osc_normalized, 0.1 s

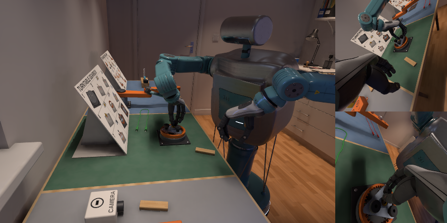R 502 -52 68, 0 1 -100, -96 -29 0, 26, tips 15 26 124, 24 67 125, 7 67 126. L 502 250 133, 0 0 -100, -50 87 0, 29, tips 15 -25 124, 24 -69 125, 6 -68 125. Base. Camera 996 563 440, -54 -75 -38, -82 57 5

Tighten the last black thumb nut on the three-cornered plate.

[-0.002, 0.000, 0.000, -0.008, -0.001, -0.010, 0.60, 0.005, 0.037, 0.000, 0.000, -0.020, 0.000, 0.000, -0.038, 0.000, 0.000, 0.000, 0.000, 0.000, 0.000, 0.000, 0.40, 0.000, 0.000, 0.000, 0.000, 0.000, 0.000, 0.000, 0.000, 0.000, 0.000, 0.000, 0.000]
